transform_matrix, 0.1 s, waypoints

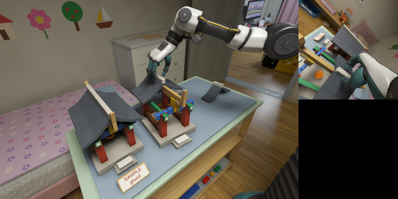R 692 -165 280, 14 -11 -98, 68 74 1, 28, tips 15 25 124, 24 68 125, 6 68 125, -10 42 63, -22 40 57. Base. Camera 513 406 545, 32 -77 -55, -94 -34 -7
matrix: -0.723 0.676 0.142 0.692 0.667 0.737 -0.112 -0.165 -0.180 0.014 -0.984 0.280; gripper: 0.028; thumb: 0.015 0.025 0.124; index: 0.024 0.068 0.125; middle: 0.006 0.068 0.125; ring: -0.010 0.042 0.063; little: -0.022 0.040 0.057
base: 0.000 0.000 0.000

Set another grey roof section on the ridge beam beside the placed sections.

matrix: -0.723 0.676 0.141 0.688 0.667 0.737 -0.112 -0.170 -0.180 0.014 -0.984 0.290; gripper: 0.030; thumb: 0.015 0.024 0.124; index: 0.024 0.070 0.125; ring: -0.010 0.041 0.064
